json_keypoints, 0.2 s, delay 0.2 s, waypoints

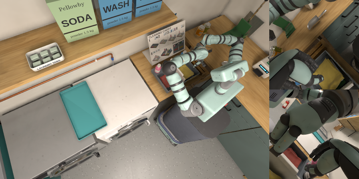R 383 -112 233, 3 26 -96, 5 96 26, 18, tips 13 24 104, 18 55 105, 3 55 106. L 305 -116 229, 2 26 -97, 5 96 26, 19, tips 13 -24 105, 18 -55 105, 3 -55 105. Base. Camera 124 711 1234, 28 -27 -92, -61 -79 4
{"right": {"points": [380.1, -143.7, 348.6, 382.4, -130.8, 227.8, 384.2, -93.7, 237.9], "thumb": [12.6, 23.7, 104.5], "index": [17.6, 54.6, 105.4], "middle": [3.4, 54.8, 105.6]}, "left": {"points": [302.6, -147.2, 345.1, 306.2, -97.4, 234.3, 304.2, -134.8, 224.2], "thumb": [13.0, -23.5, 104.5], "index": [17.6, -54.7, 105.0], "middle": [3.4, -55.0, 105.2]}, "base": [0.0, 0.0, 0.000]}

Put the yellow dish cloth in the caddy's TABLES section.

{"right": {"points": [380.5, -162.0, 355.9, 382.9, -152.1, 234.2, 384.9, -109.2, 245.9], "thumb": [12.6, 18.7, 104.5], "index": [17.6, 60.1, 105.4], "middle": [3.4, 59.8, 105.6]}, "left": {"points": [300.5, -124.5, 353.1, 304.2, -71.2, 243.2, 301.9, -115.7, 231.2], "thumb": [13.0, -18.0, 104.5], "index": [17.6, -60.7, 105.0], "middle": [3.4, -61.1, 105.3]}, "base": [0.1, 0.2, 0.000]}
